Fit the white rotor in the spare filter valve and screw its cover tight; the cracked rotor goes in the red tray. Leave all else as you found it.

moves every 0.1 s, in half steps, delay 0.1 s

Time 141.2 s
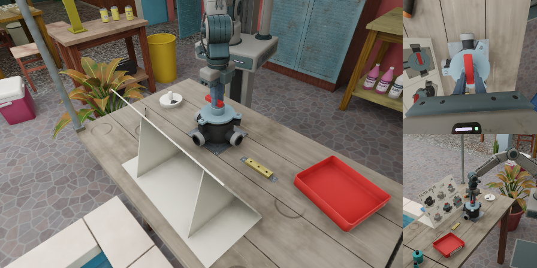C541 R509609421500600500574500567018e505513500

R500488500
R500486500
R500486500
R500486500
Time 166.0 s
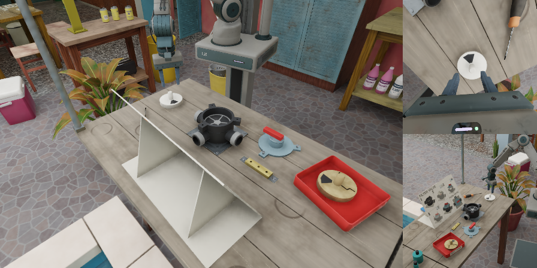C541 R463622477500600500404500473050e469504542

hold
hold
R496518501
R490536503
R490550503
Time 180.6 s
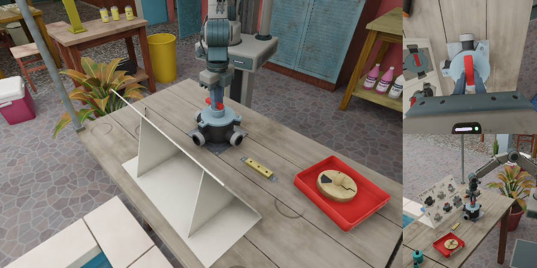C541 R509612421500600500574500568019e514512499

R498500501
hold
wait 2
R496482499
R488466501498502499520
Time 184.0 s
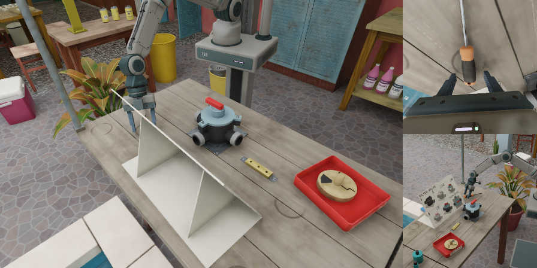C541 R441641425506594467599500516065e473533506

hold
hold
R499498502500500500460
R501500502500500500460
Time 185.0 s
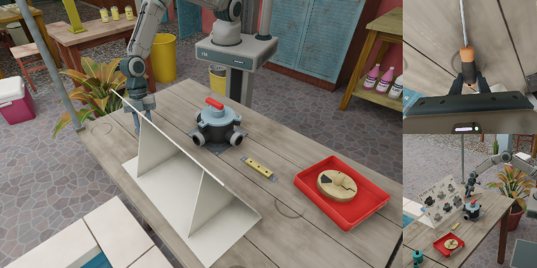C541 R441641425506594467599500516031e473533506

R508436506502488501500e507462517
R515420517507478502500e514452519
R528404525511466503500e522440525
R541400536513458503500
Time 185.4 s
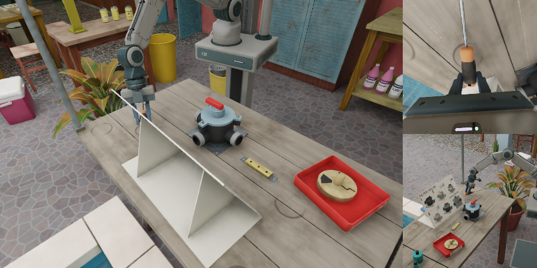C541 R443628426508595470597500526031e475523510

R555402547515452500500
R566412557515448500500
R577420560514448498500
R586428563512448497500
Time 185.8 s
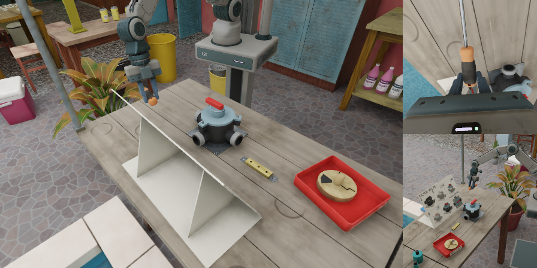C541 R455609436515597482582498557031e481510518

R592436562510448493500
R596442561510448493500
R603450557510448491500e528458534
R611456554509448489500e528464532
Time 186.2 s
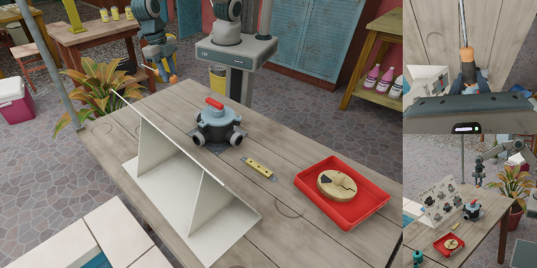C541 R471598447522597494561491579031e487501524

R613464549507448488500
R614472545506448486500
R619480540506450484500
R621486533505450482500
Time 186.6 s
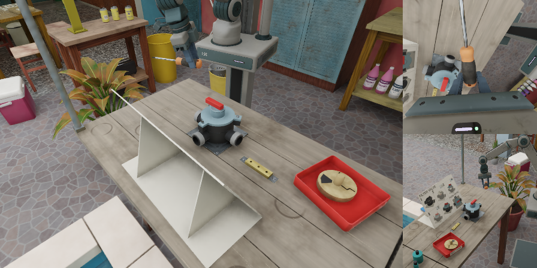C541 R497590458530595510523483596031e494494529

R623494526503452481500
R624502520500452479500
R622514514500452477500e499520467
R619524509499454475500
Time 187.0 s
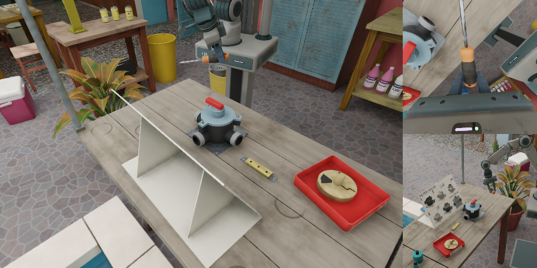C541 R522589463537590522487481597031e497495526

R613538502499456473500
R608548499499456473500
R595564497496456472500
R578574495496460472500
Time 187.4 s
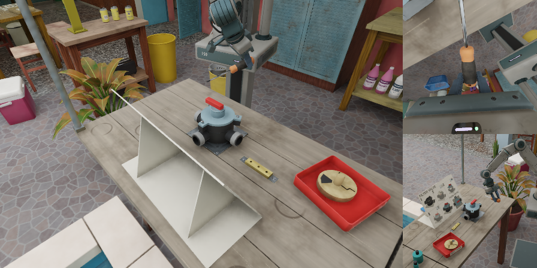C541 R542596463544583534457486589031e496502516

R555576495495466474500
R538566496496474478500
R520540499497486488500
R506514500499494496500
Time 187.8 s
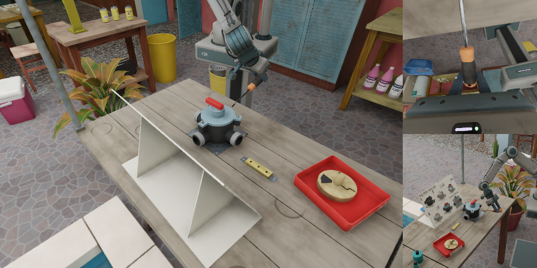C541 R556613462549575544433499575031e494519501

hold
hold
R492498492500502500504e492506500
R484498486
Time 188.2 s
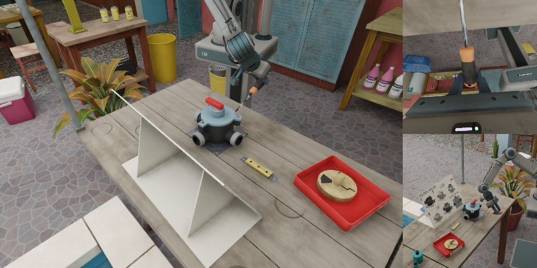C541 R556613462549575545433500574031e493520501

R476494480499500502500
R473488476495500505500
R472476473490500509500
R470464473487500514500
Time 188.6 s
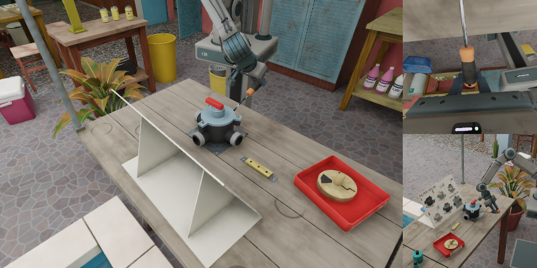C541 R551612458547577543433500574031e493519501

R468454474484500519500
R464452466479500522500
R461454463477498523500
R461454463479498522500
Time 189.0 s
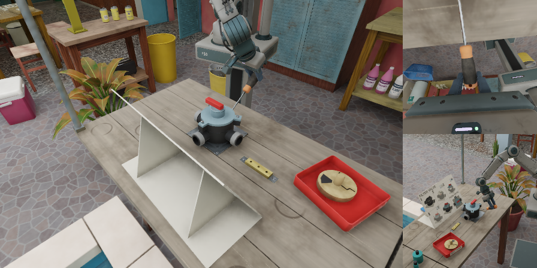C541 R545603452537586534433500574031e498510507

R454456461480502524500
R449460460480504524500
R449466458480502524500e515478517
R452470455480500524500
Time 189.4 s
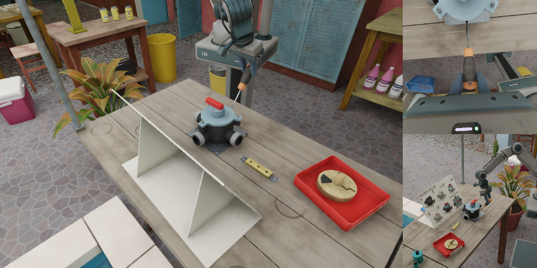C541 R536594444524595521433500574030e501504511

R450476454478500525500
R450480454478500525500
R453486459481500522500
R461492465484500519500
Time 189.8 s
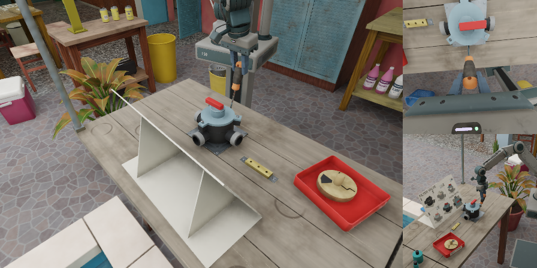C541 R528590436510599509433500574030e504502512

R470496475487500514500
R481498484491500511500
R487498491
R495498495497500505500
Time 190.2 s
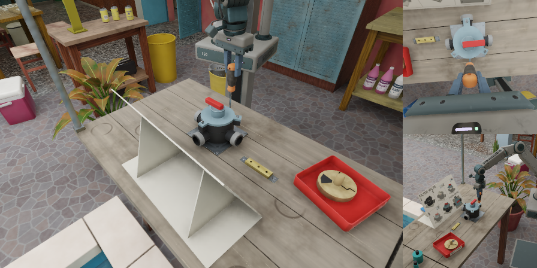C541 R521589431501600501433500574030e505501512

hold
R498498499
R498498499499500502504
hold
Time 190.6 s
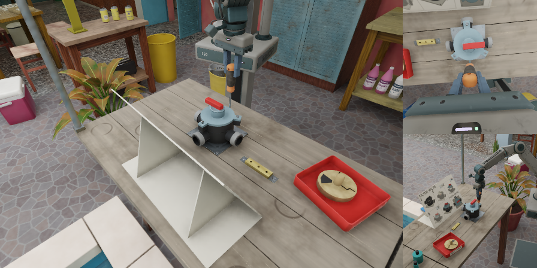C541 R521589430500600500433500574030e505501512

R498498501
hold
hold
hold
R504490505499496502490
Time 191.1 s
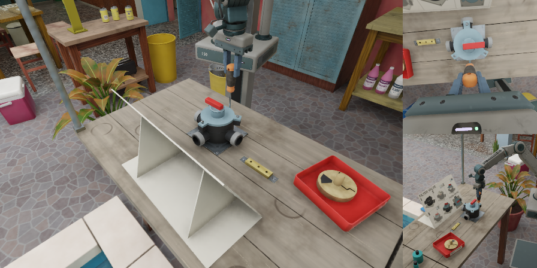C541 R521589430500600500433500574030e505501512

R509482510499490502500
R513474511499470502500
R513470509502444499500
R505468505502416499500e474504505
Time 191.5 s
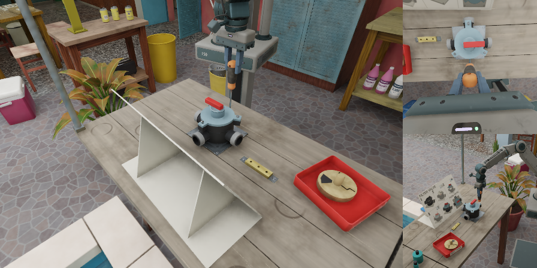C541 R523585432499600499423500564030e506499514

R501466504501396498500
R499466502502386499500
R501466498500382500500
R504472491500382500500
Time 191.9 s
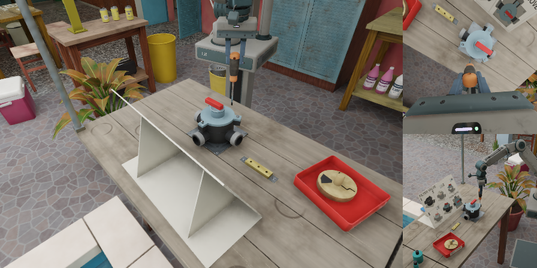C541 R523579432499600500400499496030e500501515

R504480486502382499500
R502486477502382499500e472536473
R504492470500382500500e472544468
R504496468500382500500
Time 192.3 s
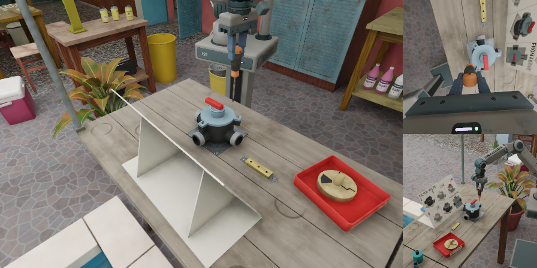C541 R524575430499600500428500430030e496505512

R505496467500382500500
R507494467500382500500
R507496467500382500500
R505496467500384500500
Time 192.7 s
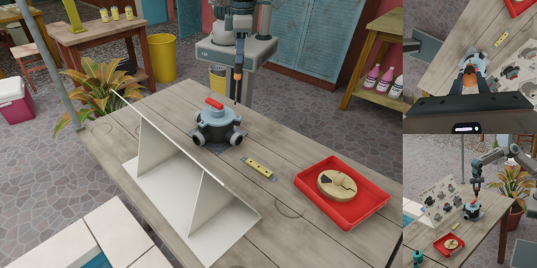C541 R525574422499600500514500401030e494516503

R506496469500388500500e501544466
R505496474500404500500e503538472
R503496481500426500500
R501496489500454500500
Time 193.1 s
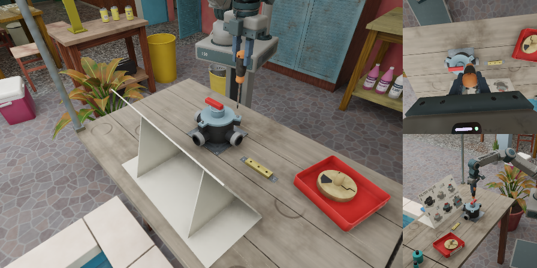C541 R526574417499600500572501430030e495522499

R501496496500478500500
R499498498499492498500
hold
hold
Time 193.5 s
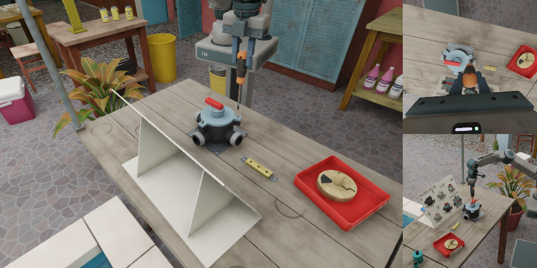C541 R526573415500600500585500448030e495524497

hold
R500514500500526500500
R502526499500550500500
R500528500502550499500
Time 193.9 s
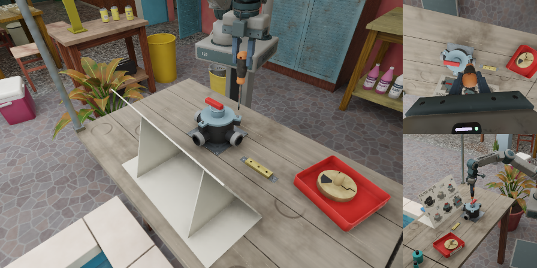C541 R526575415500600500579500439030e495524497

R500520500500536500500
R500518500500532500500
R500518500500534500500
R501512502500524500500
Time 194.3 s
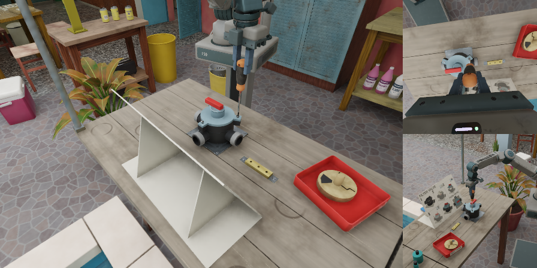C541 R526580415500600500561500421030e495524497

hold
hold
hold
R501508498500534500500
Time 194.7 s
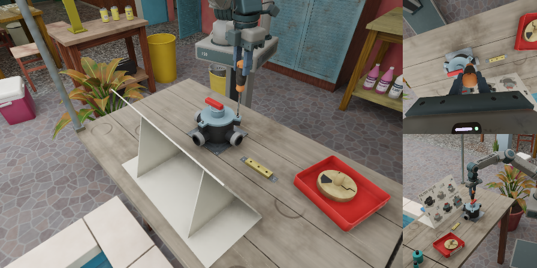C541 R526580415500600500552500414030e496523497

R501508498500572500500e504496501
R502508499500602500500e507492502
R500508500499616498500
R500508500499626498500
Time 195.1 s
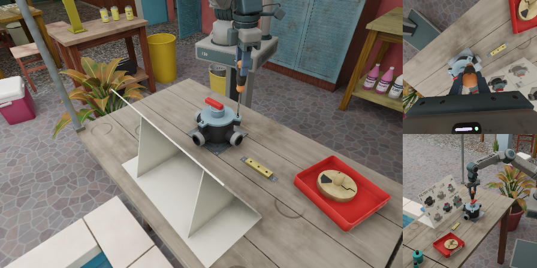C541 R526580415499600500512500401030e497522498

R502510499500628500500
R502510499500628500500e518484503
R502510499500626500500e516486504
R499510498500628500500e516486504
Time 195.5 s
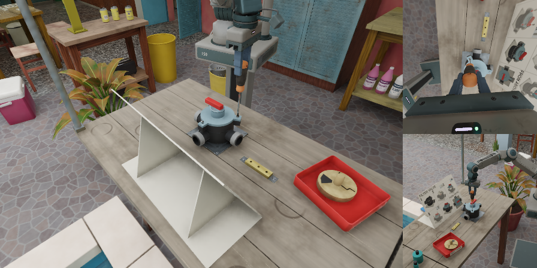C541 R526580415500600500423500436030e502517499

R499510498500628500500
R500510500500628500500
R500510500500628500500
R502510499500628500500
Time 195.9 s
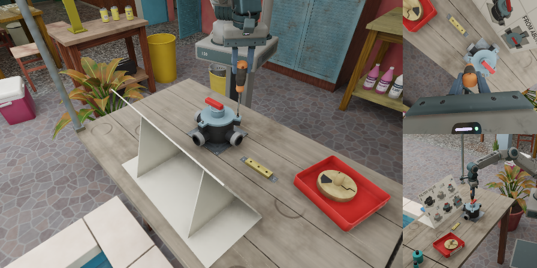C541 R526580415500600500402500520030e506513500

R502510499500628500500e521490500
R500510500502626499500
R500510500502626499500
R500510500502628499500
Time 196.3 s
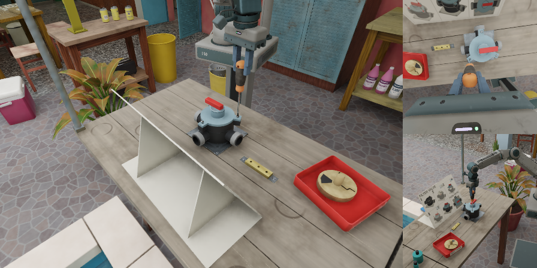C541 R526580415501600500454500589030e511510501

R502512499502628501500
R502512499502628501500e523496500
R500512500502626501500
R501512502502614499500
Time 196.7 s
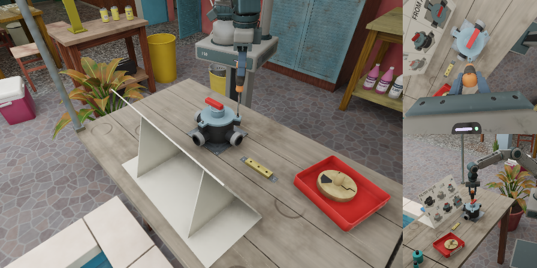C541 R526580415500600500541500591030e516509502

R501512502502594499500
R502512501502558501500
hold
hold
